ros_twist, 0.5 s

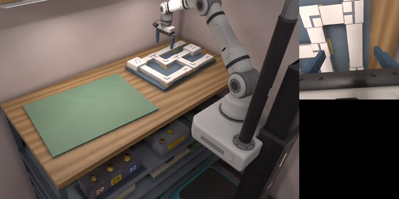R 712 -156 989, 0 0 -100, 100 7 0, 110. Base. Camera -377 969 1744, 58 -54 -61, -66 -75 4

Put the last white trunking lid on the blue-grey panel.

twist: {linear: {x: -0.239, y: 0.064, z: 0.150}, angular: {x: 0.01, y: 0.01, z: 0.00}}
gripper: {position: 0.110}
cmd_vel: {linear: {x: 0.000, y: 0.000}, angular: {z: 0.000}}
